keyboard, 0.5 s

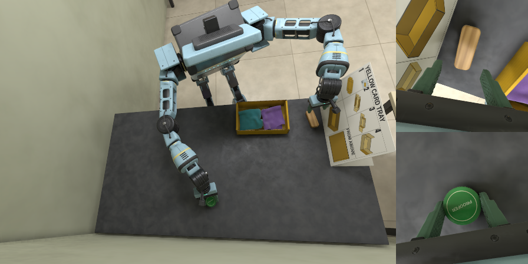R -193 1215 84, 11 90 -43, -97 1 -24, 57. L 377 1120 518, 0 100 0, -99 0 -16, 64. Base. Camera 2036, -20 91 36, 98 21 0

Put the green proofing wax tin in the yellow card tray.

R> d5 r32 w12 x5
